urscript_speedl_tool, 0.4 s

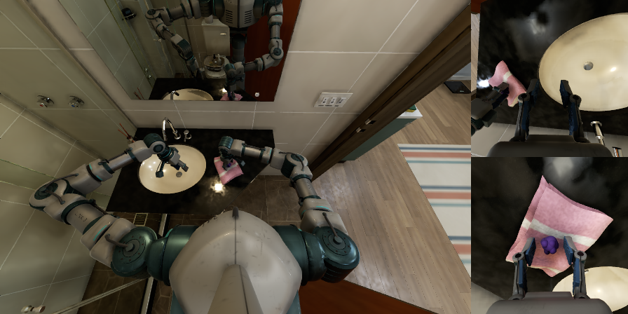R -40 855 402, 1 100 0, -52 0 -85, 52. L -278 747 332, 21 98 -5, -94 21 26, 39. Base. Head 0 62. Camera 1771, 0 88 47, 100 0 0

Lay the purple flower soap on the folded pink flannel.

speedl(in_tool([0.035, -0.008, -0.149, 0.00, 0.00, 0.05]), a=5) # right
rq_move(117) # right
speedl(in_tool([0.000, 0.000, 0.000, 0.00, 0.00, 0.00]), a=5) # left
rq_move(150) # left
set_base([0.000, 0.000, 0.000])
set_head([0.00, 0.00])
